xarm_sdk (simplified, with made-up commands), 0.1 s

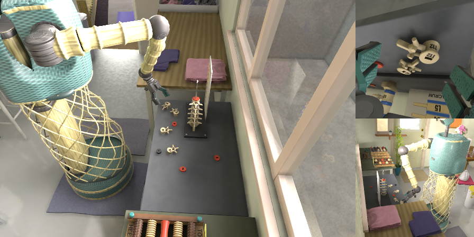R 593 20 69, 44 -46 -77, 73 69 0, 100. Base. Camera 462 -1223 1171, 13 68 -72, 98 -19 0
arm.set_servo_cartesian([593.3, 19.5, 68.9, 179.7, 39.9, 133.3])
arm.set_gripper_position(759)
base.move(0.0, 0.0, 0.0)

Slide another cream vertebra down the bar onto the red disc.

arm.set_servo_cartesian([597.6, 14.6, 60.7, 179.7, 39.9, 133.3])
